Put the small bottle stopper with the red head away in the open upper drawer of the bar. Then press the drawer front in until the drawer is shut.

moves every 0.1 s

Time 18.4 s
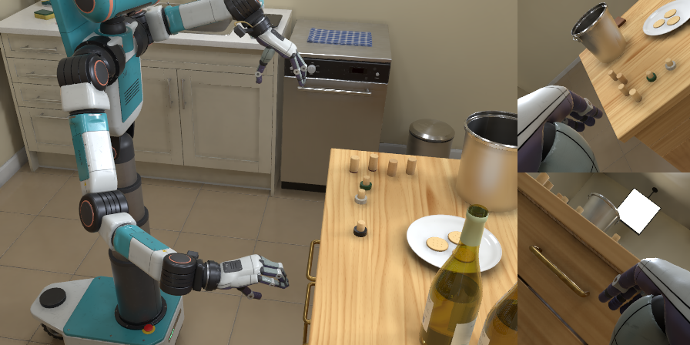C532 R509720481563577512575436514060t515510622i521585623m504585623r487586619l473587605e406702527 L517639588500600500401500517093t515510622i521397619m504395623r487394619l472398598e491610673

done
